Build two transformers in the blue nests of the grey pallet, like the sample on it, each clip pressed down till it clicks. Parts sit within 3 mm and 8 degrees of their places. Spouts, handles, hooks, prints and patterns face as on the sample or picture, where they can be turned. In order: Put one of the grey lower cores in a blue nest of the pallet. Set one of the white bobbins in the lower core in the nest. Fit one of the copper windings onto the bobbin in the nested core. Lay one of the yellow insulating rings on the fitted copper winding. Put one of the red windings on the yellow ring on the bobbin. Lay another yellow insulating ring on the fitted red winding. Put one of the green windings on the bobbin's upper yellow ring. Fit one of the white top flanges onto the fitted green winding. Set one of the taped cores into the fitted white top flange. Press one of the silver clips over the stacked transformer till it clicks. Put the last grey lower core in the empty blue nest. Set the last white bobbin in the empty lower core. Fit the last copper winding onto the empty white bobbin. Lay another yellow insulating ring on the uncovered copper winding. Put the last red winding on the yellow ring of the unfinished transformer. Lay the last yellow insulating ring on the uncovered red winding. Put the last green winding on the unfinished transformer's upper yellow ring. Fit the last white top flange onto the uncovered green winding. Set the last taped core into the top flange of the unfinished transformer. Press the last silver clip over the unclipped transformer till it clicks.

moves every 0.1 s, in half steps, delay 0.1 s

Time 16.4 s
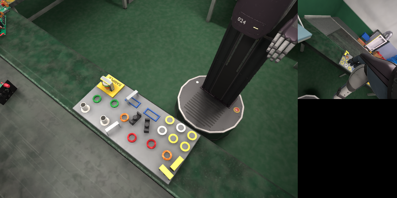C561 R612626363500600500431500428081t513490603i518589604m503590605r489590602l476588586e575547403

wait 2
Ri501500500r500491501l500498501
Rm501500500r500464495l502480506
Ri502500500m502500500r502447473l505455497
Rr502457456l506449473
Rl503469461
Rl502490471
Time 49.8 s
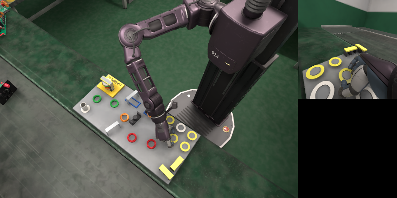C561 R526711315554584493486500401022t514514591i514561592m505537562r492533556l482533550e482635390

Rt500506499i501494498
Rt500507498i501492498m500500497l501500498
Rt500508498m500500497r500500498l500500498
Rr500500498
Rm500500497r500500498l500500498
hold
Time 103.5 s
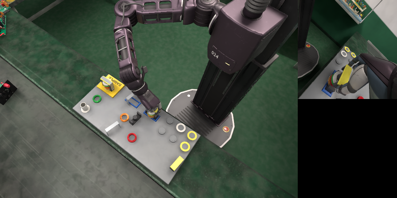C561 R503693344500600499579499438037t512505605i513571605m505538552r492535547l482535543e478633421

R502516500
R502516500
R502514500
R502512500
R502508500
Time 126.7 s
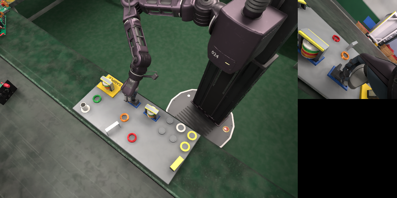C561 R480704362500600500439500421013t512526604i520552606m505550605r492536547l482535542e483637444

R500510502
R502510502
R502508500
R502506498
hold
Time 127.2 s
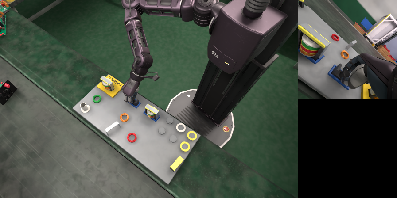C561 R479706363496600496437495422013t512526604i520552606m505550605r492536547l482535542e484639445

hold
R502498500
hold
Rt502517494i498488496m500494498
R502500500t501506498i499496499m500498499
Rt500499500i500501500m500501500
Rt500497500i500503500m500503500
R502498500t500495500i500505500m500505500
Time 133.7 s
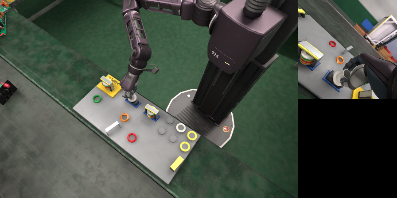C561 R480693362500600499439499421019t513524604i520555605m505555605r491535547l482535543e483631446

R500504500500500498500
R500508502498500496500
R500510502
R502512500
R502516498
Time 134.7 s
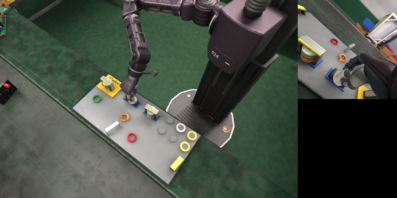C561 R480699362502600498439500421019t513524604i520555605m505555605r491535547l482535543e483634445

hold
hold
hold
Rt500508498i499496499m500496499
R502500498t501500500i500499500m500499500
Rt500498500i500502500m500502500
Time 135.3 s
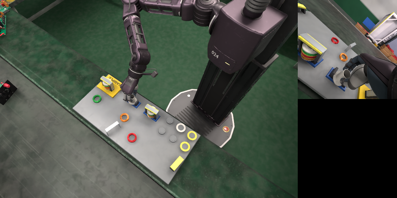C561 R480701362502600498439500421019t513523604i520555605m505555605r491535547l482535543e483635445

R502498500t500496500i500504500m500504500
R502486500500502500500t500490500i500512500m500511500r500500501l500500501
R500470496500506500500t500486500i500515500m500514500l501497503
R494460484502518500500t500489500r500499505l500499503
R489460467502530500500i499505500r500499504l501498503
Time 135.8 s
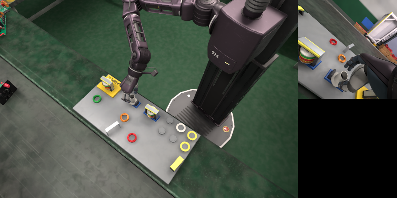C561 R479697362502600498436500423045t513511604i521568606m505568605r491535548l482534545e483634445

R483478449502536502500l500500504
R478502440502536502500r500500502e478502418
R476518438502538502500e483510407
R476524440502536502500r500500502l500500501
R479530446502534500500e496516414
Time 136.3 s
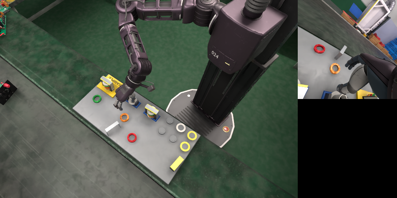C561 R474695348501600500415501447051t513507604i520571606m505571605r491534553l482533549e479634428

R484534455502528500500r500500502l501500501e499508428
R489530471500518502500e501508452
R497524488e502510480
R502514500
hold
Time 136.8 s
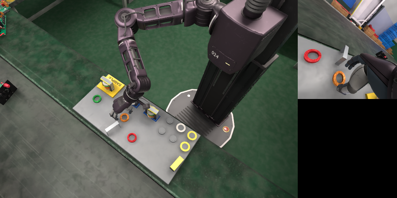C561 R470703341501600501408501462051t513507604i520571606m505571605r492534555l482533550e478637413

hold
hold
R502510500
R502520500
R504524500
R504522500500500502500
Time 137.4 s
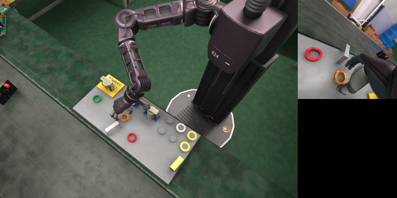C561 R470705341501600500408501462051t513507604i520571606m505571605r492534555l482533550e478638413

R502516500
R502510500
hold
hold
hold
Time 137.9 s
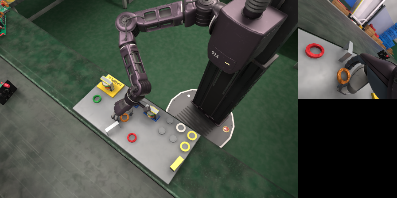C561 R470709341500600501408500462051t513507604i520571606m505571605r492534555l482533550e479641412

Rt500512500i500489500m500488500
R502500500
Rt500502500i500499500m500498500
Rt500505499i500501499m500500499
Rt501513498i500497499m500496498r500500497l500500498
R502496500t501518497i499493499m500493498
R502484500500498500500t501515497i499493499
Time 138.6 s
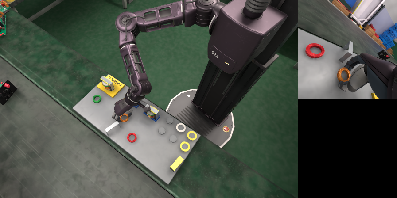C561 R470709341500600501408500462037t513516604i520565605m505565605r492534555l482533550e479641412

R502468502498494500500t501517496i499490498m500489497r500500498l501500498
R507452509498482500500r500500498
R512442523500470500500r500500498l501500498e495460549
R518444538500464500500i499491499m499490498r500500498l500500498e498458564
R523454550500462500500
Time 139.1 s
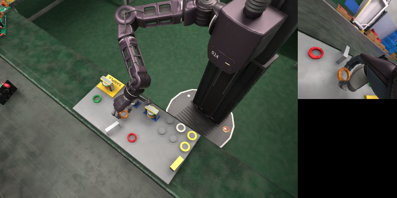C561 R471701343500600500413500451035t513516604i520564605m506564605r492534551l483533546e478635418

R526464560500462500500t501518496r500500498l500500498
R528472562500462500500
R528484560500468498500
R525494554500472498500
R515506535r500501499l500501499
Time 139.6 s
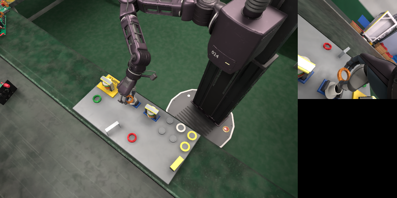C561 R478692358500600499433499425035t513516604i520564605m505564605r492534548l482533544e481629440

R507516513500494500500
R504516502
hold
hold
Rt500518496r500501499l500501500
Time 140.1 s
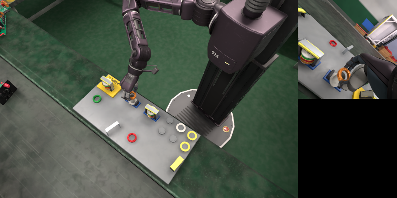C561 R480695362500600499439500421035t513516604i520564605m505564605r492535548l482534543e483630445

R500498498502500500500
R502502498504500502500
R502506498504500502500
R502510498504502502500
R502512500
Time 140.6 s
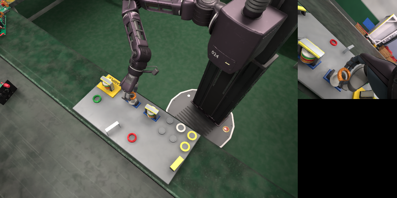C561 R480695362500600501439501421035t512516604i520563605m505564605r492535547l482535543e483630444

R502514500
R502518500
R502524500
R502528500
R502528500e497506492
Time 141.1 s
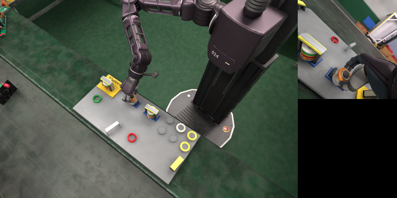C561 R480701362500600502439502421035t512516604i520563605m505564605r492535547l482535543e482633443

R502526498
R502520498
R502514500
hold
hold
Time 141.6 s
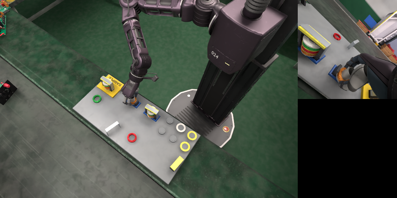C561 R479706362499600502439501421035t512516604i520563605m505564605r492535547l482535543e482635441

hold
R502500500t501509499i500496500m500495499
R502502500t500499500i500499500m500499500
Rt500498500i500502500m500502500
R502498498t500497500i500504500m500504500
R504486498t500494500i500507500m500507500r500500501l500500501
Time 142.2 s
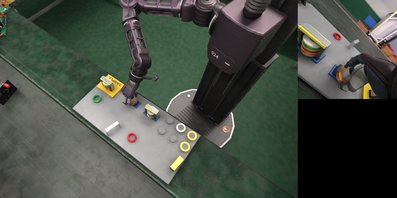C561 R480706362499600502439501421039t512514605i520565606m505565606r492535547l482535543e482635441

R506470495i500505500m500505500r500499505l500500503
R511454491m500502500r500499504l500499503
R517444484t501499500l501498505
R520444480r500498503l501498503
R522450480
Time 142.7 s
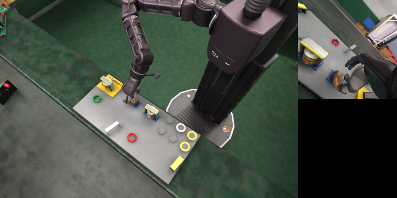C561 R482697360499600502439501421050t512508605i520570606m505570606r492534551l482533548e481632441

R519462484r500499502l500500502
R513474489r500500501
R507488493
R504496498r500501501
hold
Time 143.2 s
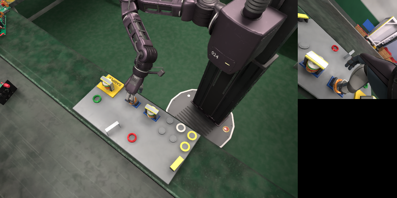C561 R485690357499600502439501421049t513508605i520570606m505570606r492533554l482533550e480629438

hold
Ri500501500
Rt500496501i499505501m500490496
Rt500489500i496512500m499474483r500500501
Rt500484499i495515499m500470468
Rt500485498i494513498m501479466
hold
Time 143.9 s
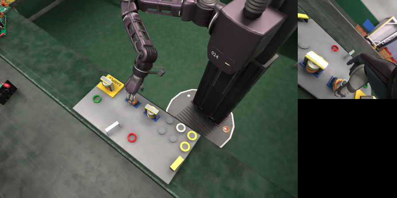C561 R485690357499600502439501421055t513495605i516585605m504541581r492534555l482533550e480629438

hold
Rm500499495
Rm500500496
R506492495t500508501i500492499
R511482489t500512497i500488494
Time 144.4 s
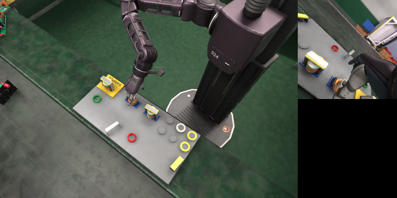C561 R485690357499600502439501421060t513490603i513587604m505537563r492534556l482533550e480629438

R524480476498500498500t500512494i500488491e493488473
R542490460493504493500t500512488i500491488e492498455
R559504444489508487500t500505492i500497494e488510439
R572514431484510481500t500504494i500497496
R577518424482512480500t500502499i500498499
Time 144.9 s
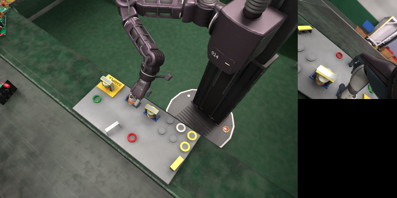C561 R495688347506600497436501423034t513507594i513571593m505537562r492534556l482533550e478628429

R581522424480512478500t500506500i501494499m500500498r500500498l500500499
R579524426480514478500t500501499i500501500m500499500r499500500l500499500e508550419
R579524426478514480500i500502499m500500501e514554420
R579524424478512480500t500498498m500500501r500500501e523560423
R581524424476512480500e529568429
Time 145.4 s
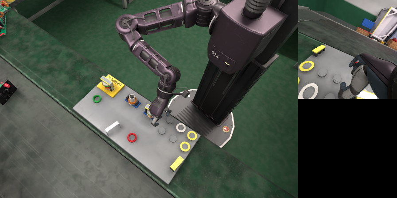C561 R515693327523595477427501431031t513510592i513570592m505536562r491533555l482532550e479640407

R579526426476514480500e538570430
R576526430478514482500l500501500e542570438
R567528439483510488500e543560446
R554530451489504493500e540546454
R537528466e529528467
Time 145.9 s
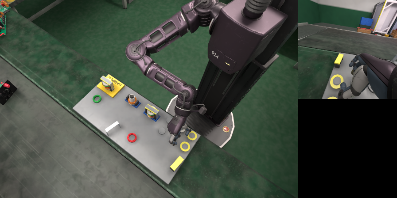C561 R534700309533585458421501439032t513509591i513570591m505537562r492534555l482533550e489657390

R519524484
R508518495
hold
hold
R500500500
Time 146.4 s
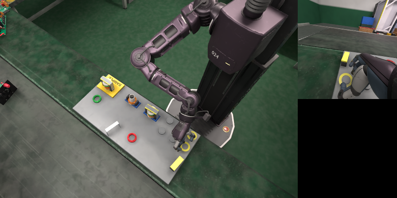C561 R538705305534584458421501439032t513509591i513570591m505537562r492534555l482533550e493662385

hold
R500506502500502500500
R502518502
R502526502498502500500
R502526502
R502522502
R502514500
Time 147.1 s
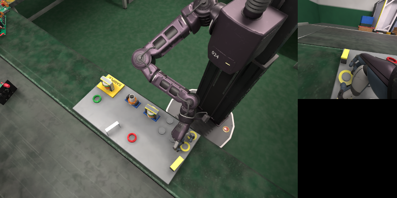C561 R538709306533584457420500440032t513509591i513570591m505537562r492534555l482533550e494665387

hold
R502502500
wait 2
Rt500504499i500495500
Rt500505499
Rt500505500i500495500
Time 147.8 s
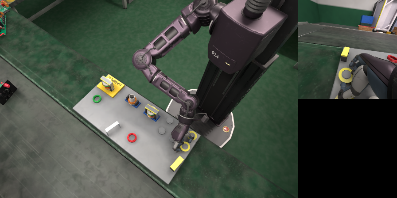C561 R537711306533584457420500440031t513510591i513569591m505537562r492534555l482533550e495666387

Rt501504500i501495500
Rt501503500i501495500
Ri501495500
Rt500499500i499500500
Rt499501499i500498499m500500499r500500499l500500499
